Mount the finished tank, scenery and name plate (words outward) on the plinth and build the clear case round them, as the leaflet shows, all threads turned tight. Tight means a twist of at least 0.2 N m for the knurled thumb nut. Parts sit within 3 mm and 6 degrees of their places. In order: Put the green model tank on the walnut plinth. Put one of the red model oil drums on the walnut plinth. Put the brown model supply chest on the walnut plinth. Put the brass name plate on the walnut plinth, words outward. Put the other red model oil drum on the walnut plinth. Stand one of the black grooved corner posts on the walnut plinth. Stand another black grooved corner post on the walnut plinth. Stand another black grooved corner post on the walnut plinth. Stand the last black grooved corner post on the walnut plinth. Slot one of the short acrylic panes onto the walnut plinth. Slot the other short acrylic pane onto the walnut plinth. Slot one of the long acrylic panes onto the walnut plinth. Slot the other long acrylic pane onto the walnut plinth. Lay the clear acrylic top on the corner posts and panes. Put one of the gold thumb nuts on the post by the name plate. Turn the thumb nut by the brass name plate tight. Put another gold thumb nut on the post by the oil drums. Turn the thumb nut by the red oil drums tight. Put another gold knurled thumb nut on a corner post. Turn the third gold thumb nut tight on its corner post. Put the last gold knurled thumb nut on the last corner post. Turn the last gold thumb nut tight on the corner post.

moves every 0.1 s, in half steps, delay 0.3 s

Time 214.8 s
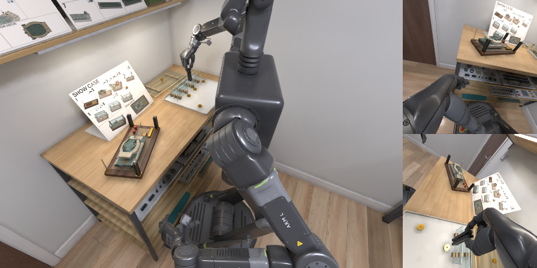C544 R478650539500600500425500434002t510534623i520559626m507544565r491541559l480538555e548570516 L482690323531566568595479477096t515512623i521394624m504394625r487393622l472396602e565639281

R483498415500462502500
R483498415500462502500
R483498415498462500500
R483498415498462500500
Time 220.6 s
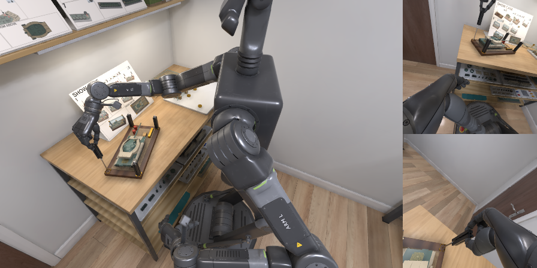C544 R391653383493599491456488411002t510534623i520559626m507544565r491541559l480538555e464627453 L482690323531566569595479477096t515512623i521394624m504394625r487393622l472396602e565639281

R498510500
R500510500
R500510502
R501508504
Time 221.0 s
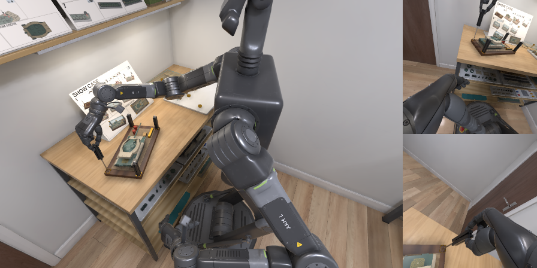C544 R391655383491599489450486415002t510534623i520559626m507544565r491541559l480538555e466630454 L482690323531566569595479477096t515512623i521394624m504394625r487393622l472396602e565639281

hold
hold
hold
R500524502
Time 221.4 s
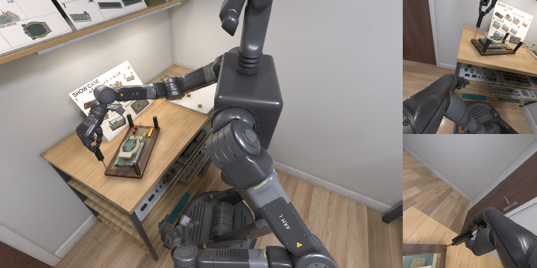C544 R391657383491599489450487414002t510534623i520559626m507544565r491541559l480538555e466631454 L482690323531566569595479477096t515512623i521394624m504394625r487393622l472396602e565639281

R500550502
R500566502
R500564500498502500500
R500566502
R500560502500500500500
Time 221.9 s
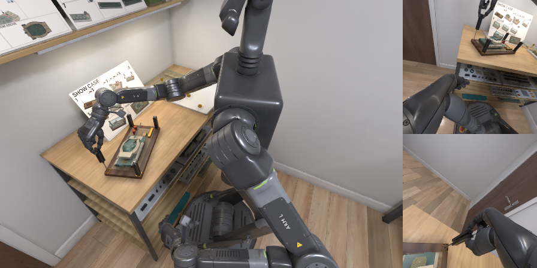C544 R391662383492599489450487414002t510534623i520559626m507544565r491541559l480538555e467632453 L482690323531566569595479477096t515512623i521394624m504394625r487393622l472396602e565639281

R500538502
hold
hold
hold
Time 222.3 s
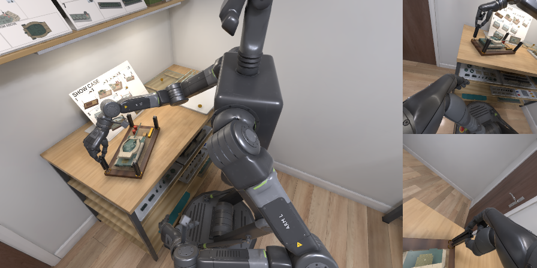C544 R391675383492599489450486415002t510534623i520559626m507544565r491541559l480538555e470637452 L482690323531566569595479477096t515512623i521394624m504394625r487393622l472396602e565639281

R498500502
R498504502
R498506502
R500508502
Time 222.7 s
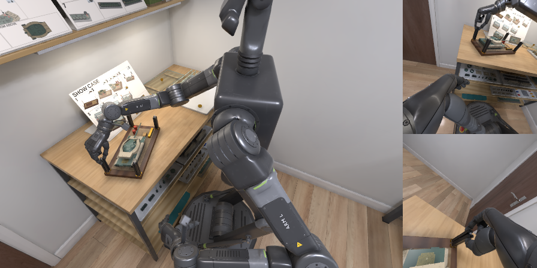C544 R391677383492599489450486415002t510534623i520559626m507544565r491541559l480538555e470638451 L482690323531566569595479477096t515512623i521394624m504394625r487393622l472396602e565639281

R500508502
R500506502
R500506502
hold
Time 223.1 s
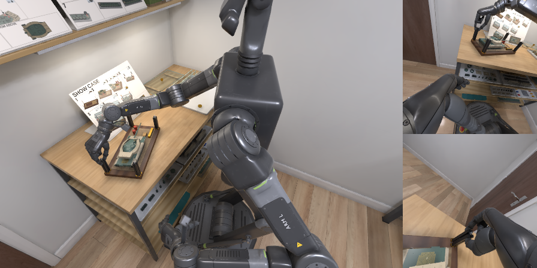C544 R391678383492599489450486415002t510534623i520559626m507544565r491541559l480538555e470638451 L482690323531566569595479477096t515512623i521394624m504394625r487393622l472396602e565639281

hold
R500498502
hold
R498500502
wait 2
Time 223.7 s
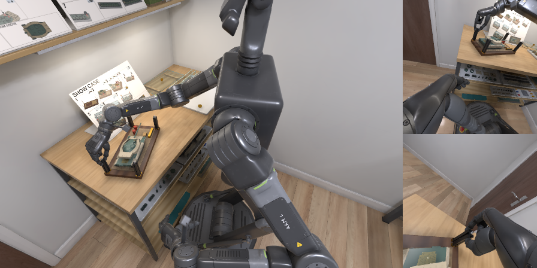C544 R391679383492599489450486415002t510534623i520559626m507544565r491541559l480538555e471638451 L482690323531566569595479477096t515512623i521394624m504394625r487393622l472396602e565639281

hold
Rt503510497i499490496l499500500
Rt500501500i500499500l499500500
Rt500499500i500501500l501500500
Rt500498500i500501500l501500500
Rt500498500i500502500
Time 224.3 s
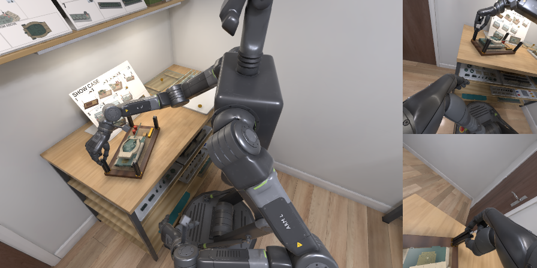C544 R391679383492599489450486415002t510534623i520559626m507544565r491541559l480538555e470638451 L482690323531566569595479477096t515512623i521394624m504394625r487393622l472396602e565639281

Rt500498500i500502500
Rt502494500i499508499m500500503r500500502l500500502
Rt504494501i497506499m500500506l500500503
Rt504497501i497504499m500500506
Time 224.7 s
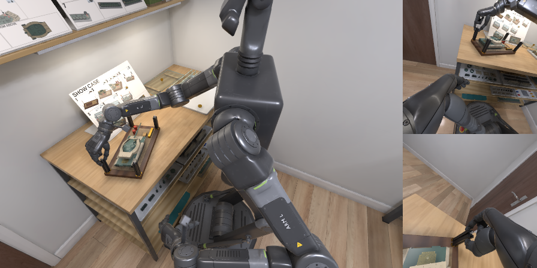C544 R391679383492599489450486415006t509532623i520562627m507544565r490541558l480538554e470638451 L482690323531566569595479477096t515512623i521394624m504394625r487393622l472396602e565639281

Rt503499501i497500500m500500506r500500502
Ri498499500l500500501
Rt501500500i498499500r499500502
Rt501500500r499500502l500501501
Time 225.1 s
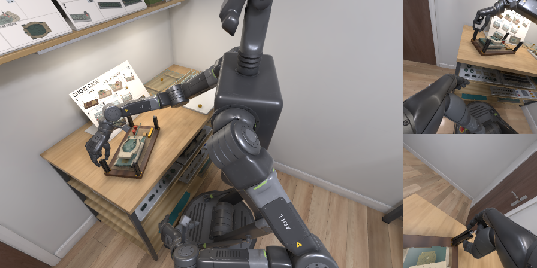C544 R391679383492599489450486415014t513526624i518568626m507543570r491541561l479538557e471638451 L482690323531566569595479477096t515512623i521394624m504394625r487393622l472396602e565639281

hold
Rr500500502l500501501
R500496502r500500502
R500476502l500500501
R500452502r500499501
R498436502r500499501
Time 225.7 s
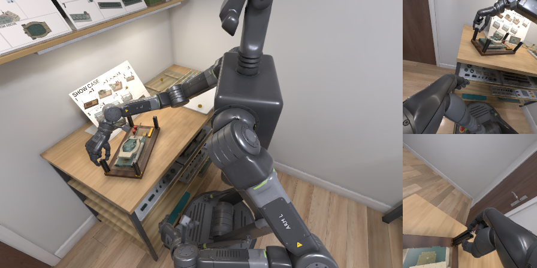C544 R391679383492599489450486415014t515526624i515567626m507543574r490541564l479539559e471638451 L482690323531566569595479477096t515512623i521394624m504394625r487393622l472396602e565639281

R500438502
R501458504
hold
R500496502
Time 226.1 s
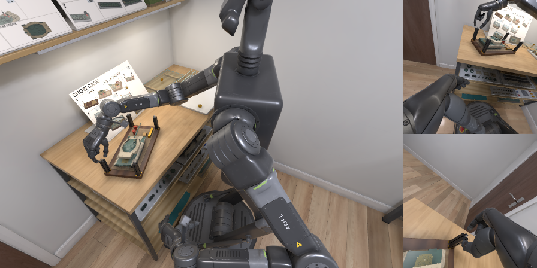C544 R391671382491599489450486415014t515526624i515567626m507543574r490540565l478539559e469636452 L482690323531566569595479477096t515512623i521394624m504394625r487393622l472396602e565639281

hold
hold
Rt500499500i500501500m499500501
Rt500492502i500510502m499501507
Rt500479502i501523502m498511532
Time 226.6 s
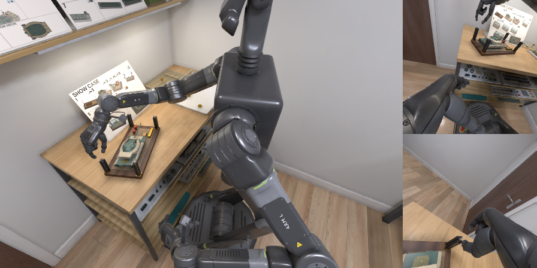C544 R391666383492599489450486415014t515526624i515567626m507543574r490540566l478539559e468634453 L482690323531566569595479477096t515512623i521394624m504394625r487393622l472396602e565639281

Rt500468500i504531500m498540548
Rt500470497i508527497m499553542
Rm502549519
Rm502529503
hold
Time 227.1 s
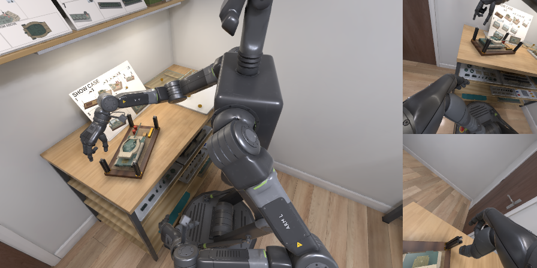C544 R391666383492599489450486415064t515501626i518595627m504565617r490540566l478539559e468634453 L482690323531566569595479477096t515512623i521394624m504394625r487393622l472396602e565639281

Ri501501500
R503500512t500504501i500493501m500494499
R514500530t500510501i500489501m500489499
R527500557t500513501i500489500m500489500
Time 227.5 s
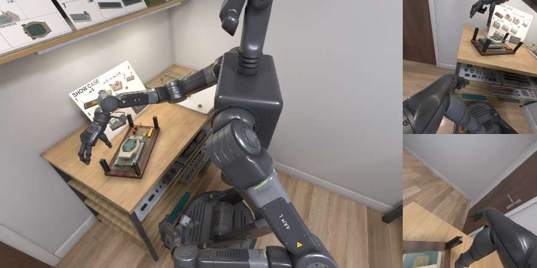C544 R391666383492599489450486415096t515488623i523605625m506604626r490540566l478539559e468634453 L482690323531566569595479477096t515512623i521394624m504394625r487393622l472396602e565639281

R541500584500498498500t500513500m500488500
R549502601t500511500i500493499m500487500
R550502607t500512500i500489500m500488500
R552502606500498498500t500513500i500488500m500488500
